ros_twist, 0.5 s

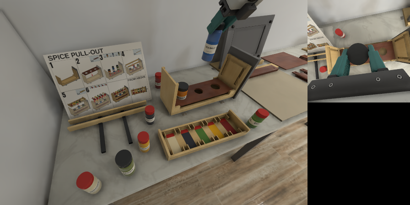R 910 -215 365, 56 1 -83, 1 -100 0, 43. Base. Head -20 46. Camera 518 167 501, 65 -24 -72, -34 -94 0

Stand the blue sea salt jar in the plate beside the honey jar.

twist: {linear: {x: 0.007, y: -0.027, z: -0.247}, angular: {x: 0.00, y: 0.00, z: -0.12}}
gripper: {position: 0.033}
cmd_vel: {linear: {x: 0.000, y: 0.000}, angular: {z: 0.000}}
head: {pan: 0.00, tilt: 0.00}
